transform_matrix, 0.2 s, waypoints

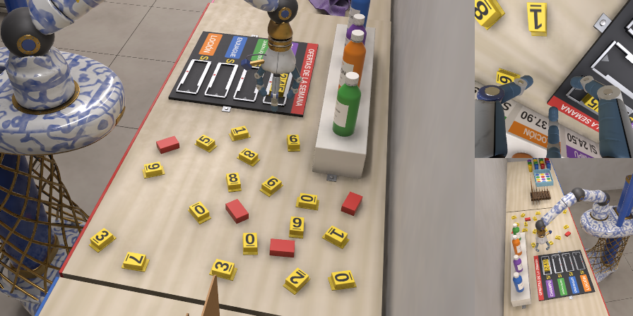R 593 223 76, 0 -6 -100, -7 100 -6, 67, tips 0 -46 147, 35 19 147, -34 19 147. Base. Camera 758 -944 945, -17 71 -68, 97 22 0
matrix: -0.998 -0.068 0.000 0.593 -0.068 0.996 -0.060 0.223 0.004 -0.060 -0.998 0.076; gripper: 0.067; thumb: 0.000 -0.046 0.147; index: 0.035 0.019 0.147; middle: -0.034 0.019 0.147
base: 0.000 0.000 0.000

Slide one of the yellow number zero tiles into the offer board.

matrix: -0.997 -0.077 0.001 0.599 -0.077 0.994 -0.072 0.152 0.005 -0.071 -0.997 0.076; gripper: 0.064; thumb: 0.000 -0.041 0.147; index: 0.034 0.019 0.147
